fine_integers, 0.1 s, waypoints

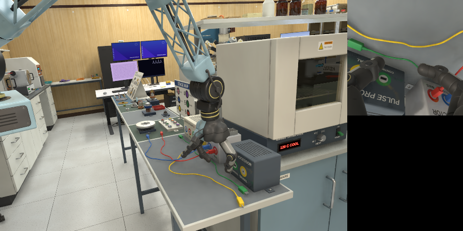R 656 -322 915, 13 3 -99, -10 99 1, 58, tips 0 -50 175, 30 124 157, 0 31 161, -30 125 157. Camera 99 -828 1308, 59 76 -27, 78 -62 -8
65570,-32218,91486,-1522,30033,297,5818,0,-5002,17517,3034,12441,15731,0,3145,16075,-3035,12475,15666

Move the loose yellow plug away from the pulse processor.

63853,-36762,90834,-4594,29814,607,3461,0,-3239,15806,3034,12371,15757,0,2474,16032,-3034,12482,15659
